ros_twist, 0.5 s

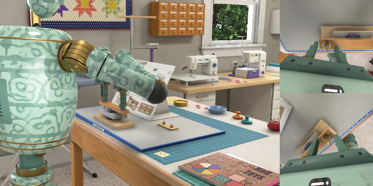R 362 -207 121, 0 0 -100, -85 -53 0, 52. L 445 -23 122, 1 1 -100, -60 -80 -1, 54. Base. Camera -866 -1137 484, 81 55 -20, 57 -82 1

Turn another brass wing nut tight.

right_twist: {linear: {x: 0.001, y: 0.000, z: 0.001}, angular: {x: 0.00, y: 0.00, z: 0.01}}
right_gripper: {position: 0.000}
left_twist: {linear: {x: 0.000, y: 0.001, z: -0.001}, angular: {x: 0.00, y: 0.00, z: 0.01}}
left_gripper: {position: 0.000}
cmd_vel: {linear: {x: 0.000, y: 0.000}, angular: {z: 0.000}}
